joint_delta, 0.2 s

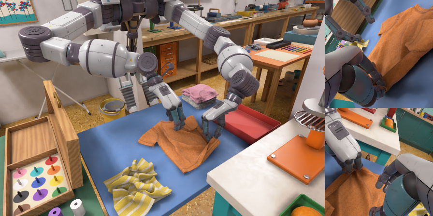R joints 98 56 -92 108 42 -58 78, 757 -223 115, 4 14 -99, 99 -15 2, 45, tips 21 25 153, 30 91 155, 6 91 155. L joints 92 10 -78 47 109 -62 -93, 869 -105 41, 24 -13 -96, 37 93 -4, 0, tips 22 -53 151, 31 -67 153, 6 -66 153. Torso joints 486. Base. Camera 1302 -621 585, -73 46 -51, 55 83 -5

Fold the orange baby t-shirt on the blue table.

R495498503515491477525499t500500500i500500500m500500500 Lt503473487i498519491m501508495 B500500500
